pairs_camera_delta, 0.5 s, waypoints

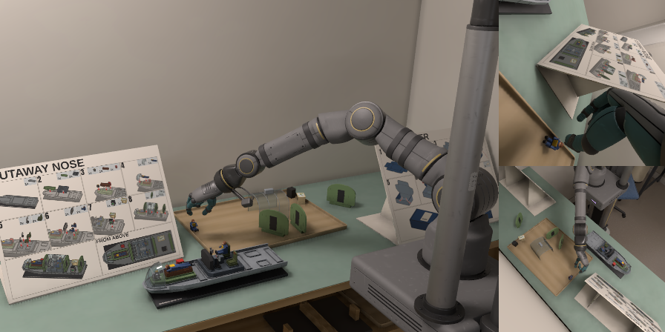R -139 125 1479, -24 64 72, -95 0 -32, 15, tips 13 20 104, 12 59 105, 5 36 62. Base. Camera 710, 2 -94 -34

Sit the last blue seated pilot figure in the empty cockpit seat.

position x=-21 y=+7 z=+53 rotation rx=+13.4 ry=-21.8 rz=+0.0 thumb thumb_x=+0 thumb_y=+0 thumb_z=+0 index index_x=+0 index_y=+0 index_z=+0 middle middle_x=+0 middle_y=+1 middle_z=+0 | base forward=+0 left=+0 turn_left=+0.0
